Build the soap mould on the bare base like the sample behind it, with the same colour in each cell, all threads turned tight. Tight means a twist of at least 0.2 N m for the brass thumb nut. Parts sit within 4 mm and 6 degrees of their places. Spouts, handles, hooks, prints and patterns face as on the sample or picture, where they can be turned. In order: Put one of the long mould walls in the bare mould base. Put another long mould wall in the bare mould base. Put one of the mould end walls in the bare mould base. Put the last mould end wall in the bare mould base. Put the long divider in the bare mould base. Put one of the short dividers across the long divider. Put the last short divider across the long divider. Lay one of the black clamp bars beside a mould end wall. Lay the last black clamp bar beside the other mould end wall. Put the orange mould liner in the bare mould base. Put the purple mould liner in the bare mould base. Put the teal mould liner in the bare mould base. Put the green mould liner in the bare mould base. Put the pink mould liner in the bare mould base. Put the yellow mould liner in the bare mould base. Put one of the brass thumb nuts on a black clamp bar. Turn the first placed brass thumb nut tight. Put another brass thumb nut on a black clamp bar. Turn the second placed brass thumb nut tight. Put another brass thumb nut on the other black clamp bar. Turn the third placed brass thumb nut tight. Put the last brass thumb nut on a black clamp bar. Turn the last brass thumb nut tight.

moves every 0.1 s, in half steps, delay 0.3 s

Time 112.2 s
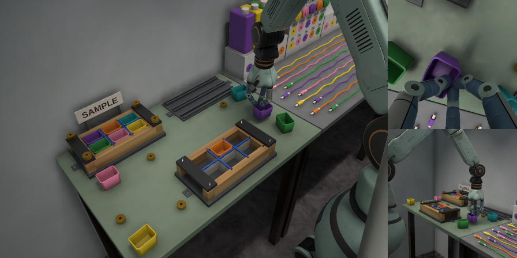C542 R549662467500600500448500585000t500491647i506505646m494505646e566533414

R442458436500494500500
R430478421499494502500
R425492415499494502500
R421498411500492500500
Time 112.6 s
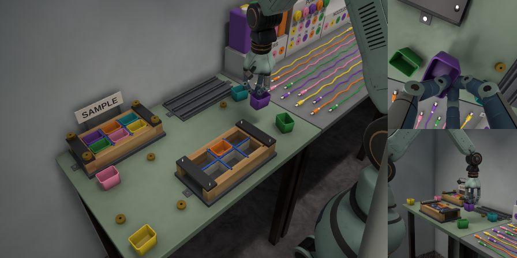C542 R543647460500600500446500584000t500491647i506504646m494505646e567524403

R418500408500492500500
R418502408497494500500
R421500411497494500500i486489490m514489490
R425500415499494502500
